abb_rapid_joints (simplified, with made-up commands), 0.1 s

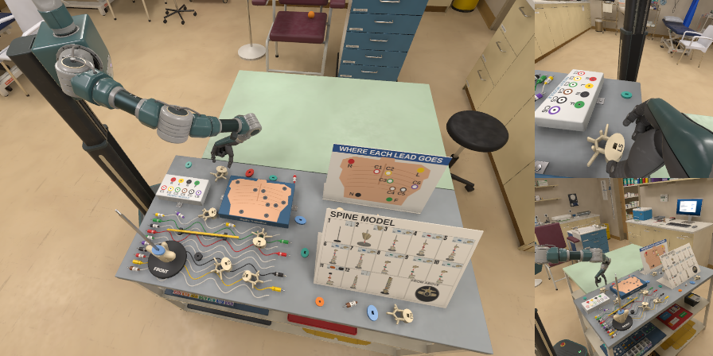R joints 71 41 -106 63 -67 99 71, 420 -297 63, -34 -37 -87, -75 67 1, 39, tips 15 9 125, 15 84 126, 6 43 74, -10 40 67, -21 39 60. Torso joints 789. Base. Camera 430 -1067 969, 14 56 -82, 95 -30 -5
MoveAbsJ [70.9,41.0,-106.0,62.5,-67.4,98.9,70.7], v10, fine, tool0;
g_MoveTo 39.2;
Set_thumb [15.0,9.4,124.7];
Set_index [14.9,83.9,125.5];
Set_middle [6.2,43.5,74.4];
Set_ring [-9.8,40.1,66.6];
Set_little [-21.5,39.1,60.0];
Set_torso [788.6];
Set_base [0.0,0.0,0.0];

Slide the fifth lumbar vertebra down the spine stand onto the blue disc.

MoveAbsJ [69.2,40.4,-106.3,61.2,-68.3,97.3,69.1], v80, fine, tool0;
g_MoveTo 39.1;
Set_thumb [15.0,9.7,124.6];
Set_index [14.9,84.1,125.5];
Set_middle [6.2,43.3,73.6];
Set_little [-21.1,39.8,59.6];
